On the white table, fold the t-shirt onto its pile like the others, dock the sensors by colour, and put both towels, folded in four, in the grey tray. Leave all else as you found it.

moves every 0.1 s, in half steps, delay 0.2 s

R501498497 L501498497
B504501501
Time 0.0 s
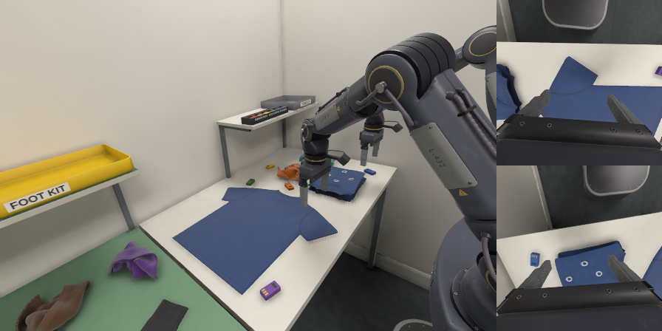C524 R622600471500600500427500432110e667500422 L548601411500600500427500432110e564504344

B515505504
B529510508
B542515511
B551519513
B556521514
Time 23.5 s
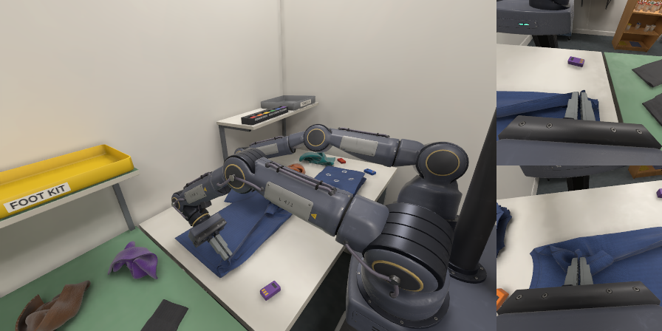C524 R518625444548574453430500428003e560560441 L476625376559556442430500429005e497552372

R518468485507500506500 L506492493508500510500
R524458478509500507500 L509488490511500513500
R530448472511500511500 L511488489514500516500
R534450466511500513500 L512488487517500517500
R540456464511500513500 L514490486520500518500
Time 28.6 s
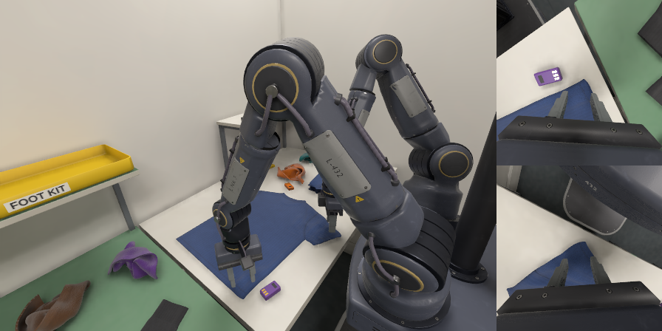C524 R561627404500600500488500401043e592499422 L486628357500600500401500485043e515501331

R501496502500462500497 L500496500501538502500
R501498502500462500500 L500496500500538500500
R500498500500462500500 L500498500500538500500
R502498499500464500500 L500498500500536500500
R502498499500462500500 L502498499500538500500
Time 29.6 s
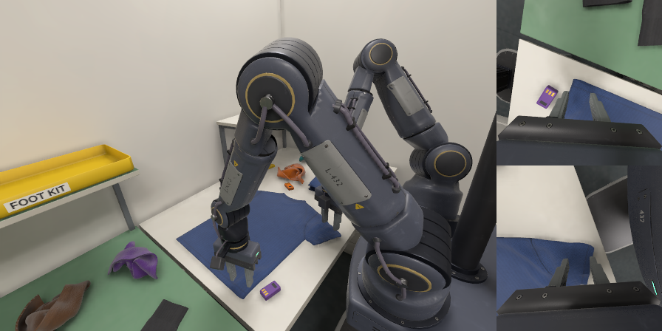C524 R560627405500600500553500415040e594501429 L486627356500600500414500551040e513502325

R501498502500472500500 L500498500500530500497
R503498501500480500500 L502498499500520500497
R502498499500486500500 L504498499500512500497
hold
hold
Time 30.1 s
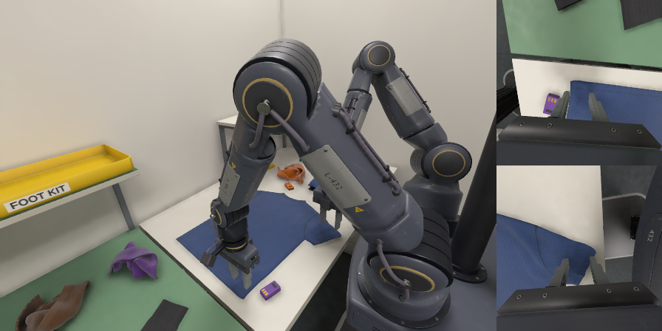C524 R560626405500600500571500430040e594503432 L486627356500600500428500569037e512502323

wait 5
L501496502
L499496503
hold
hold
hold
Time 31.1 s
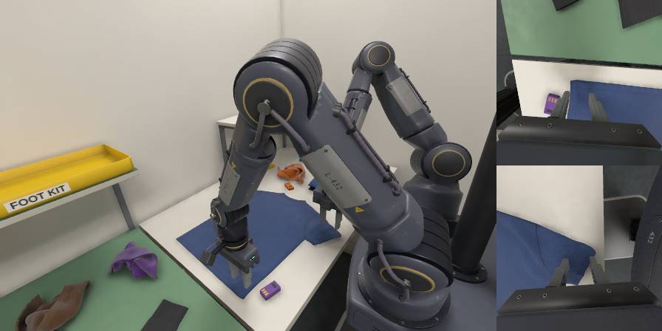C524 R560626405500600500572500430040e594503432 L485626357500600500428500569037e512502323

R504504499500500500497 L504502499
R506508498500500500496 L503508497500502500496
R507514497 L503514497
R507518495498502501500 L502518495500502500493
R507520497500502500496 L503520497
R506522498 L503522497
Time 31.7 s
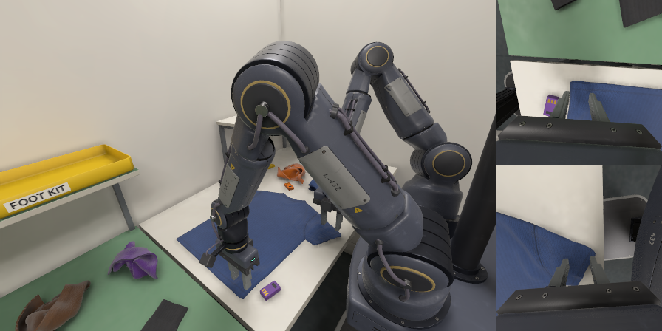C524 R561629405500600500572500430036e592504431 L485629356501600500429501570037e510503324

R504522499 L504522499
R504522499 L502520499
R502518499 L502516499
R502512499500500500490 L500510500501500502495
R501504502500500500490 L501504502
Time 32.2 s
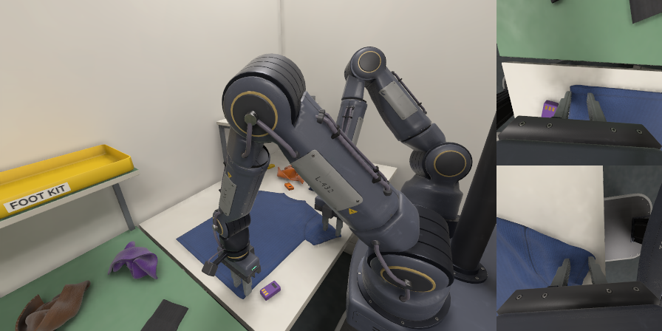C524 R562635404500600500571500430035e586506429 L486635356501600500429501570030e507506327

R498506505500500500497 L499504503500500500490
R496506506 L499504503
R496506506500502500493 L499504503499500498492
R496506506 L497504503
R498504505500500500495 L499504503500500500497
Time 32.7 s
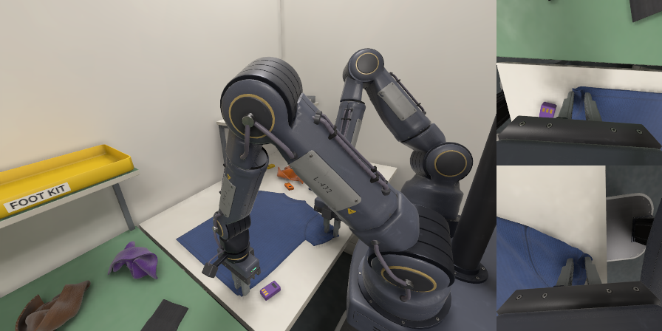C524 R561635405500600500571500430016e586507430 L485635356500600500429499570013e506507328

R496506506 L497504503
R498506505500500500496 L497504503500500500497
R496504506 L497504503
R498506505 L497504503
R496506506501500502495 L498504505
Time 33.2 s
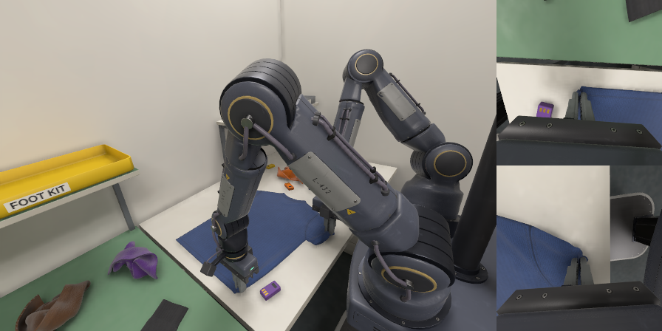C524 R560635406500600500571499429004e586507431 L484635357500600500429500570004e506507328

R496506506 L498504505
R498506505
hold
hold
hold
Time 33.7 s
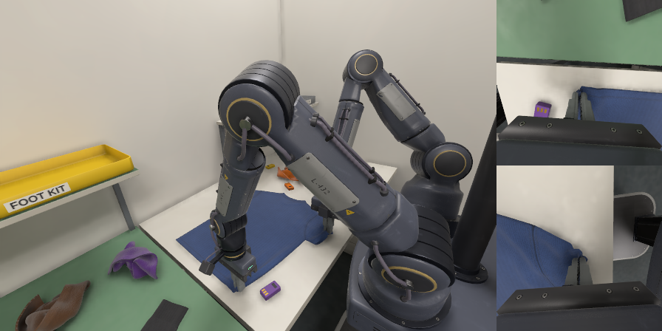C524 R559635406500600500571500429002e587507432 L483635358500600500429500570004e506507328

R501498502 L500500500
R500490504499500498500 L501496502497500499500
R498474505 L501488502497500497500
R496458506499500498500 L501478502497500497500
R492448507497500499500 L499472503496500495500
R487446511497500497500 L496472506493500494500
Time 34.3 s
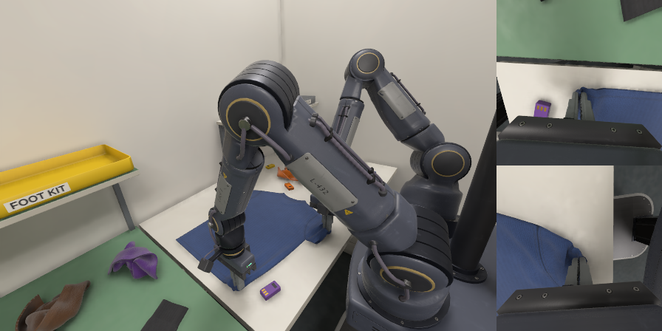C524 R558630408501600499571499429002e591505434 L483633358502600498429503570004e507507327

R483446517494500496500 L492474507493500494500
R481448518493500494500 L491478510493500492500
R477450524493500492500 L490480512490500491500
R472454528493500492500 L490482512490500491500
R469460531493500494500 L488486513491500493500
